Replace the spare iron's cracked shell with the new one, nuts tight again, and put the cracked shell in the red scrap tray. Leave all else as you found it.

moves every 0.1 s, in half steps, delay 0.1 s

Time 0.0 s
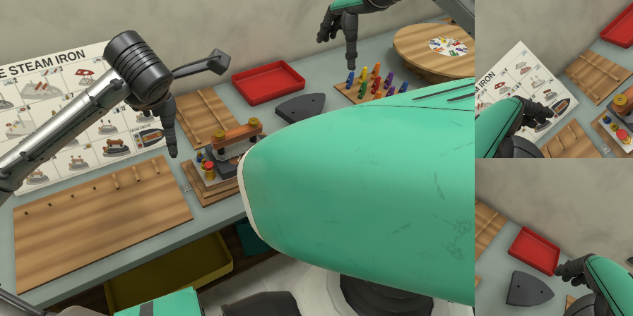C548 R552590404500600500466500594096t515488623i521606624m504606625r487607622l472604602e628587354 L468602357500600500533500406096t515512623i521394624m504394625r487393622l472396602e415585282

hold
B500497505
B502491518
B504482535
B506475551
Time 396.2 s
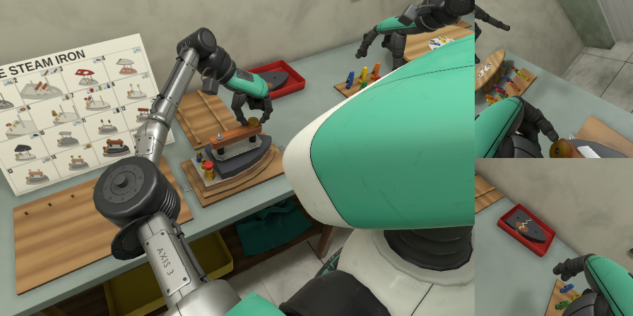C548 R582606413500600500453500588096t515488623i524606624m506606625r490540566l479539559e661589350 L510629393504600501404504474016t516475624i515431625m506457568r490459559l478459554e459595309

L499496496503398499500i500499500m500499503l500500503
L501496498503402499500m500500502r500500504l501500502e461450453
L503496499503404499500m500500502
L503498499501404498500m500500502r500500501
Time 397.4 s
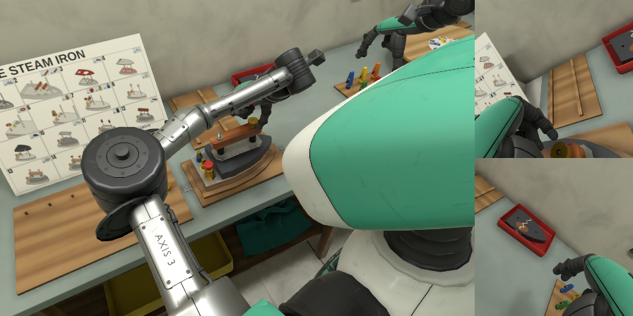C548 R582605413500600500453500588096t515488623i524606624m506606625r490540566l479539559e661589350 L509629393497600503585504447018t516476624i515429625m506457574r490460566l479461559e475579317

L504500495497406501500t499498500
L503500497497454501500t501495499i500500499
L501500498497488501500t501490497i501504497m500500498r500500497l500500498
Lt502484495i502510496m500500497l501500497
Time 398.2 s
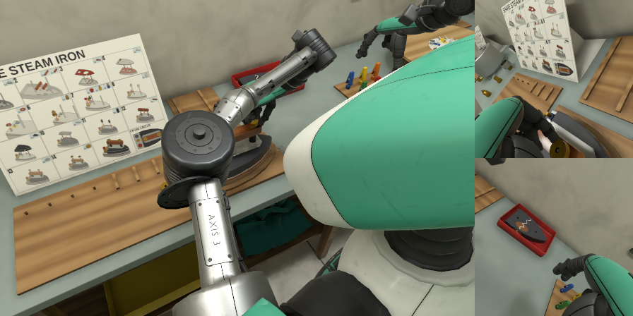C548 R582606413499600500453500588096t515488623i524606624m506606625r490540566l479539559e661589350 L509629393495600501596505474010t514471624i516436624m506456570r491460561l479460555e481580320

L496498499500622500500m500500497r499500497l500500498
L498498499500624500500t502483495m500500497l500500498e394498432
L498500499500624500500i502511497m500500497r500499497l500499498
L498498499501620498500
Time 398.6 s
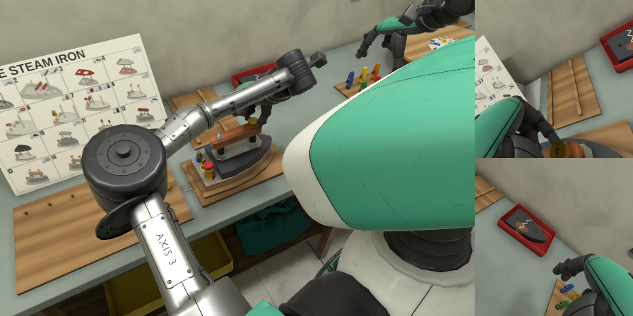C548 R582605413500600500453500588096t515488623i524606624m506606625r490540566l479539559e661589350 L509629393496600504552505415010t515472624i515437624m506456566r490460559l479460553e460579307

L498500499501614498500m500499497r500499498l500499498e435534444
L499500502501608498500e460526463
L499500502501602498500t501485496i502514496r499499499l500499499
L499500502501598498500
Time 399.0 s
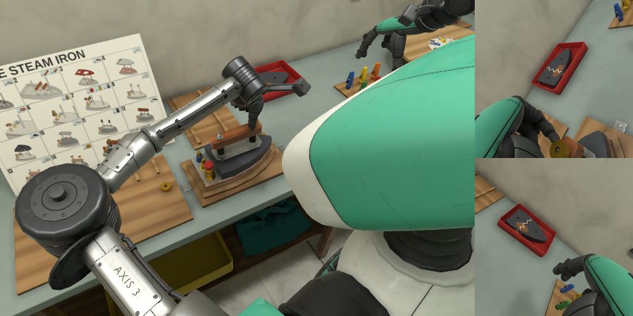C548 R582605413500600500453500588096t515488623i524606624m506606625r490540566l479539559e661589350 L509629393500600504476504403010t515470624i516436625m506455563r490459557l478459551e451585299

L499500502501598498500
L499500502501598498500e525540532
L502502501499600497500
L502502501499606497500
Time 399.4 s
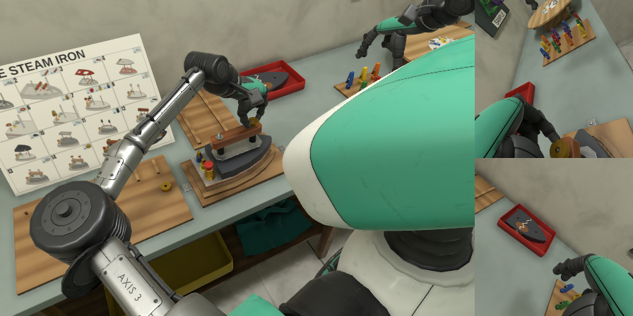C548 R582605413500600500453500588096t515488623i524606624m506606625r490540566l479539559e661589350 L509629393503600503420504441010t515470624i516435625m506455563r490458556l478458551e455594305

L502502501499604497500t501489497i501511497r500499500
L504502499501568498500t500496499i500504499
L503500499500528500500t500501500i500499500r500501500
L501500498r500501500
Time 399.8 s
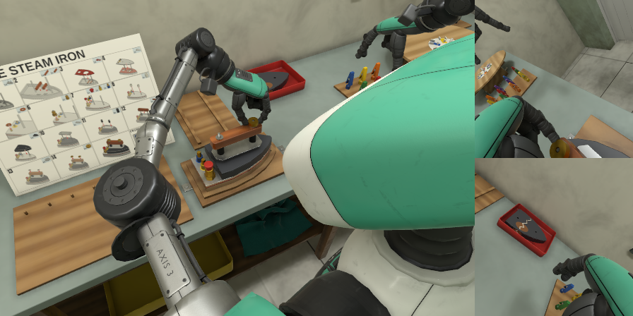C548 R582606414500600500453500588096t515488623i524606624m506606625r490540566l479539559e661589350 L510629393506600501400506494011t516472624i516435625m507455563r490457556l478458551e468595315

Lt500501500i501498500
Lt500502500i501498500
L503500499t500503500i500497500
hold
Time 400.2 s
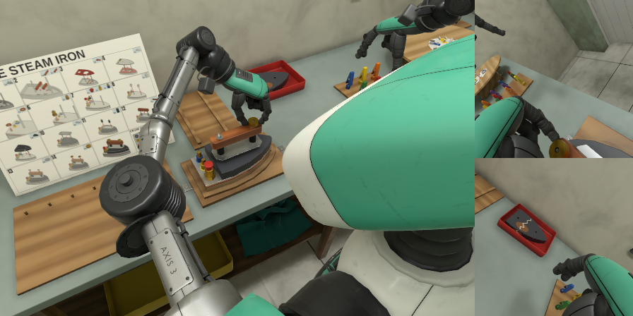C548 R582605413500600500453500588096t515488623i524606624m506606625r490540566l479539559e661589350 L510629393505600501400505495014t516473624i517432625m507455563r490459556l478458551e468595315

L500500500500492500500t500502500i499500500
L497500501500456500500i500501500e452498467
L496498501500416500500
L497498497500398500500
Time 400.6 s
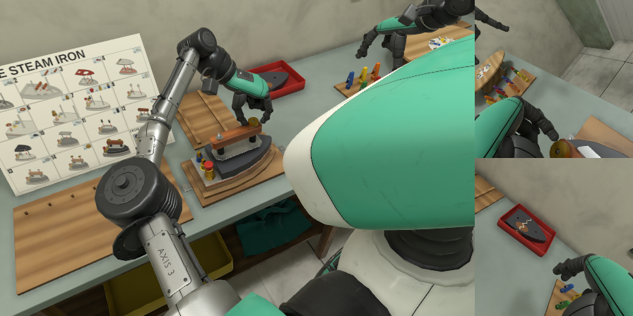C548 R582606414500600500453500588096t515488623i524606624m506606625r490540566l479539559e661589350 L510629394504600502403504475017t515475624i516431625m507455563r490459556l478458551e460595309

L499498496501396498500t500501500m500500501r500500501l500500501e439464439
L503498497503400499500i500499500m500501505r500500503l500502504
L503498499503404499500t500501500i499499500m500501507r500500504l500501503
L503498499503406499500m500501507r500501502l501502505
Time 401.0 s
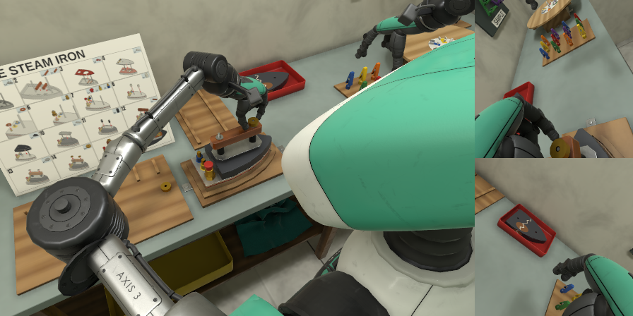C548 R582605413500600500453500588096t515488623i524606624m506606625r490540566l479539559e661589350 L509629393502600504451504413018t515476624i516431625m507456567r490459559l478460554e451586299

L501498498500400500500i499499500m500500506r500501505l501501504e510478508
L501498498500394500500m500501503r500501505l501501504e526500530
L500498500500386500500m500500502
L501496503502380501500m500500502r500500502l500500502
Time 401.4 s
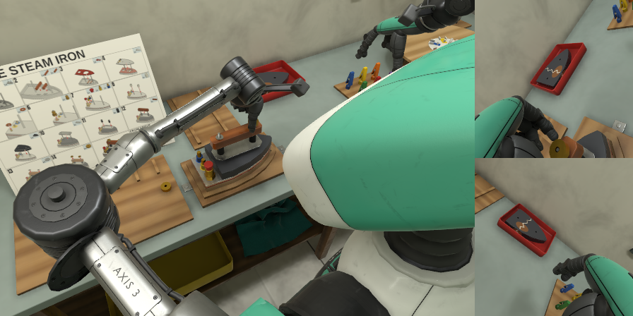C548 R582605413500600500453500588096t515488623i524606624m506606625r490540566l479539559e661589350 L509629392499600504522504403018t515476624i515430625m507457573r490460564l479461558e456582304

L502498501499376502500r500500502e590478569
L501498498499376502500
L501500498497376501500t500495500i500504500e612500566
L503502499497376501500
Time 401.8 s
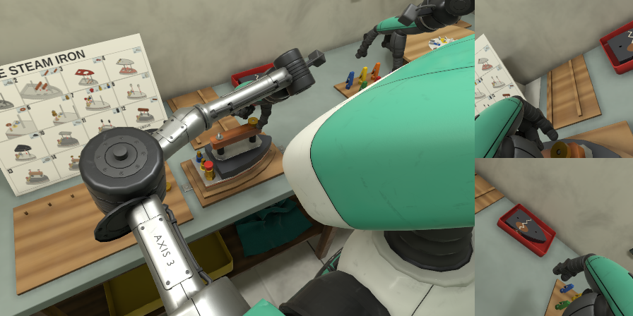C548 R582605413500600500453500588096t515488623i524606624m506606625r490540566l479539559e661589350 L509629393496600503583505445018t515476624i515430625m507457574r490460566l478461560e474580317

L505500498497402501500i500504500
L504500495497448501500t501501500i500504500
Lt501502500i500504500
Li500505500
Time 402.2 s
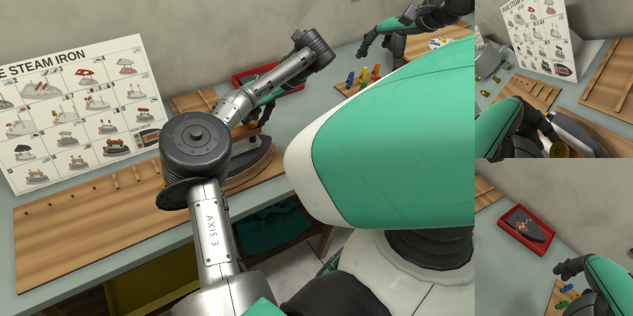C548 R582606413500600500453500588096t515488623i524606624m506606625r490540566l479539559e661589350 L509629393495600500600505498014t515475624i515435625m507457574r490460566l478461560e487583322

Lt500494499i500503499r500500499
L501500498500516500500t500488497i501508497m500500497r500500497l501500498
L500500500500542500500e459484484
L496498499500560500500t500493499i501507498m500500497r500500497l501500497
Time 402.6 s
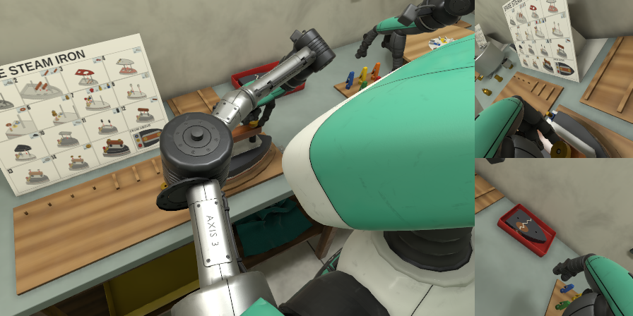C548 R582606413500600500453500588096t515488623i524606624m506606625r490540566l479539559e661589350 L509629392495600501599505484011t515472624i515436625m507457572r490460564l479461558e483581321

L498498499500568500500m500500497r500500497
L499498502500568500500t501492499i502509498m500500497r500500497l501500497
L499498502500568500500t500493499i501506499m500500497r500500497e438490464
L500498500500568500500t500492498i501507498m500500497r500500497l500500498
